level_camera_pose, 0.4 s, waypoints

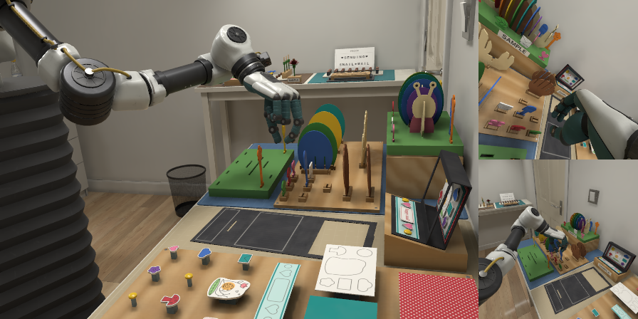R 70 251 883, -1 98 -20, 82 -11 -56, 13, tips 15 33 125, 24 61 125, 6 60 126, -10 41 66, -21 39 60. Base. Camera 383, -3 31 95, 100 9 0
R517563471499598480582489444013t500500500i500500500m500500500r500500500l500500500 B500500500

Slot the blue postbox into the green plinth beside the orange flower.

R529569478502598479595492471013
